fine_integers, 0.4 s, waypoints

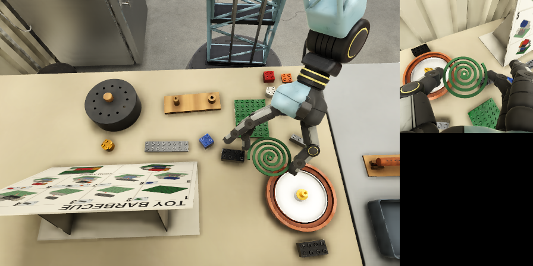R 682 44 113, 67 -33 -66, -42 -91 2, 97, tips 0 -63 176, 30 102 173, 0 57 178, -30 100 174. Camera 871 -89 666, -38 -7 -92, -9 100 -4
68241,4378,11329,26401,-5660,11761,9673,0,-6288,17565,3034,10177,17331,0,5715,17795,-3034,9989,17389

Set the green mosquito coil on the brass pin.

73826,11980,10164,27831,-2094,12496,8178,0,-5691,17585,3034,10143,17350,0,4824,17794,-3034,10006,17379
